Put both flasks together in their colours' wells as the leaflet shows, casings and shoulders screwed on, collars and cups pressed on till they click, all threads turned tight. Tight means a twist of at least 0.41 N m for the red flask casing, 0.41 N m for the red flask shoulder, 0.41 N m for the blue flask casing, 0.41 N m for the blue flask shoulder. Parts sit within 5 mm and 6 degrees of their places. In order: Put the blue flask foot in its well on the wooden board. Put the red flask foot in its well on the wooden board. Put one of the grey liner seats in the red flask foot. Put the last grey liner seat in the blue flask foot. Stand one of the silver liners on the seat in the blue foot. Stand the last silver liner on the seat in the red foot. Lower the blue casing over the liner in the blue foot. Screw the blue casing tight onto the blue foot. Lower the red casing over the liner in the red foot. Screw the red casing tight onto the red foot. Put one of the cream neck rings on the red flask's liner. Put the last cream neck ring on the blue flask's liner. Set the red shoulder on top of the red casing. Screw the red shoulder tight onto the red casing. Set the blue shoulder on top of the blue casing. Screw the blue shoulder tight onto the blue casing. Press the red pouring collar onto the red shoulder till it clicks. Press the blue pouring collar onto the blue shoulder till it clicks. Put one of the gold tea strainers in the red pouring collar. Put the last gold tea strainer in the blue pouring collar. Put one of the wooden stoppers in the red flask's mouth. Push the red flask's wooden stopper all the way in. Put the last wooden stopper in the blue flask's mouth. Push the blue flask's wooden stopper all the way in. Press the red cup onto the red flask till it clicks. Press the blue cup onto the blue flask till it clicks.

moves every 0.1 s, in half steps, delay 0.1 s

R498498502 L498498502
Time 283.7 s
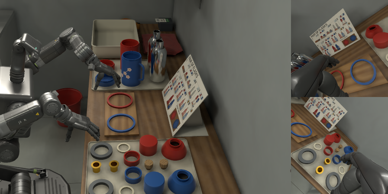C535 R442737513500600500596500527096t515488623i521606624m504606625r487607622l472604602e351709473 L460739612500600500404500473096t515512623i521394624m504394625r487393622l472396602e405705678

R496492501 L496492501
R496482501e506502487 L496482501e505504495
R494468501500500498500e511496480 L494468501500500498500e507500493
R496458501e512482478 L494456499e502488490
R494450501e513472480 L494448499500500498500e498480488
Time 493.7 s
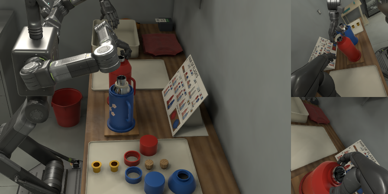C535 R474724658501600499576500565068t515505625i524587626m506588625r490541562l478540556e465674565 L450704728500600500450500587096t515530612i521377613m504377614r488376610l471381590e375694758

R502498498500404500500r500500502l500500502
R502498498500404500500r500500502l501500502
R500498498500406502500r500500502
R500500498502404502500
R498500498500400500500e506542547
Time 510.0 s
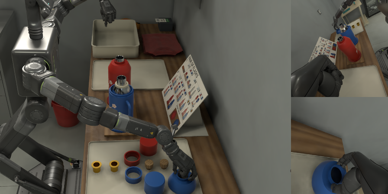C535 R550778506500600500591500459050t515514624i524580625m506580625r490541558l479540552e453704516 L450704727500600500450500587000t521456581i517454624m506457574r490460567l478462560e375695758

R466422543500466500500r499501498l500501499
R453424560502452500500
R446428568502444500500
R448432570500442500500r500502499l500501499
R448432574500442500500
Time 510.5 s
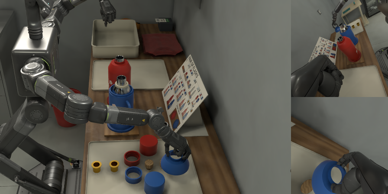C535 R540761519500600500600500494050t515514624i524580625m506580625r490542556l478541551e443695505 L450704727500600500450500587000t521456581i517454624m506457574r490460567l478462560e375695758

R448432574502440500500
R446430574502440502500e472482480 Le500500498
R448432574502440500500e481480488
R448432574500440500500
R448432574500440500500
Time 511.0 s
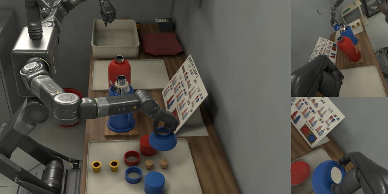C535 R525742540501600500587500550050t515514624i524580625m506580625r490543556l478542551e433689497 L450704727500600500450500587000t521456581i517454624m506457574r490460567l478462560e375695758

R448432574502442502500
R448432574502442502500
R448432574500440502500
R447432576500440500500
R448432574502440500500e524478522
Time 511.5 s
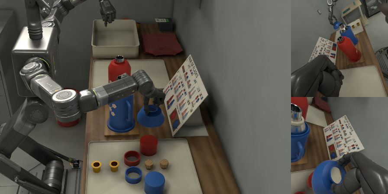C535 R513727557500600499555501584050t515514624i524580625m506580625r490543556l478542551e434687498 L450704727500600500450500587000t521456581i517454624m506457574r490460567l478462560e375695758

R448432574502440502500e528470528
R450432572500442502500e533470535
R448432574500442502500
R448434574502442502500
R448442572502442500500
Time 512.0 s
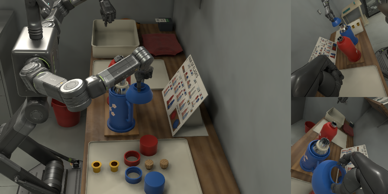C535 R499710576500600499505501600050t515514624i524580625m506580625r490543556l478542551e441680506 L450704728500600500450500586000t521456581i517454624m506457574r490460567l478462560e375695758

R448450572500442500500
R448462570500442502500e537476555
R448474570500442502500
R450484568500444500500
R450494566500446500500
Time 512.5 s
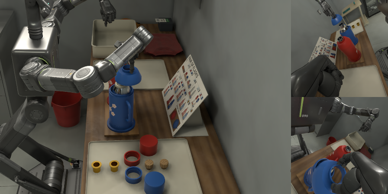C535 R484699597500600500449501586050t515514624i524580625m506580625r490543556l478542551e453674523 L450704728500600500450501587000t521456581i517454624m506457574r490460567l478462560e375695758

R459504555500456500500
R473518534502470502500e517504532
R485522515502484502500
R494514501
R498502498
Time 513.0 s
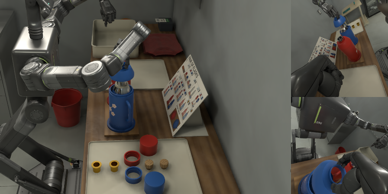C535 R478703606500600500429500571050t515514624i524580625m506580625r490543556l478542551e458675530 L450704728500600499450501586000t521456581i517454624m506457574r490460567l478462560e375695758

hold
hold
hold
hold
R498498496
hold
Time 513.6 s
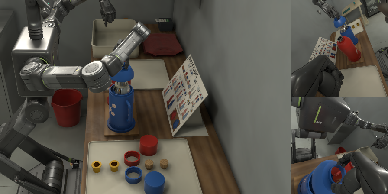C535 R478703606500600500430500571050t515514624i524580625m506580625r490543556l478542551e458675530 L450704728500600499450501586000t521456581i517454624m506457574r490460567l478462560e375695758

hold
hold
R500520498
R500544498
R500558498
